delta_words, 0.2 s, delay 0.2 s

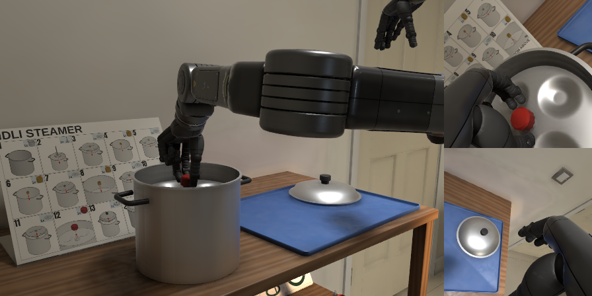R 421 -56 1097, 0 100 0, -33 0 94, 96, tips 15 -12 123, 21 106 124, 4 106 125, -13 107 122, -28 104 102. L -69 224 870, 0 100 0, 45 0 -89, 41, tips 14 -18 124, 24 -75 126, 7 -75 125, -10 -41 62, -22 -40 55. Base. Camera 403, 0 18 98, 100 0 0

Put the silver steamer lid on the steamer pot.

R right 0 tipaway 0t500500500 L up 19 open 3t500500500i500498500m499498500r500500504l501502502 B500500500
